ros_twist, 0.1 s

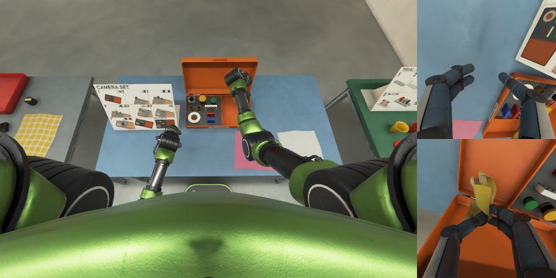R 711 -185 168, 30 0 -96, -41 90 -13, 0, tips 0 -6 142, 12 7 145, -12 7 145. L 415 179 112, 14 -1 -99, 97 19 14, 43, tips 0 31 146, 12 -29 147, -12 -30 147. Base. Head 0 69. Camera 90 0 953, 36 0 -93, 0 -100 0

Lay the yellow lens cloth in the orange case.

right_twist: {linear: {x: 0.007, y: -0.007, z: -0.008}, angular: {x: -0.23, y: 0.01, z: 0.64}}
right_gripper: {position: 0.000}
right_thumb: {thumb_x: 0.000, thumb_y: 0.000, thumb_z: 0.000}
right_index: {index_x: 0.000, index_y: 0.000, index_z: 0.000}
right_middle: {middle_x: 0.000, middle_y: 0.000, middle_z: 0.000}
left_twist: {linear: {x: 0.000, y: 0.000, z: 0.000}, angular: {x: 0.00, y: 0.00, z: 0.00}}
left_gripper: {position: 0.043}
left_thumb: {thumb_x: 0.000, thumb_y: 0.000, thumb_z: 0.000}
left_index: {index_x: 0.000, index_y: 0.000, index_z: 0.000}
left_middle: {middle_x: 0.000, middle_y: 0.000, middle_z: 0.000}
cmd_vel: {linear: {x: 0.000, y: 0.000}, angular: {z: 0.00}}
head: {pan: 0.00, tilt: 0.00}
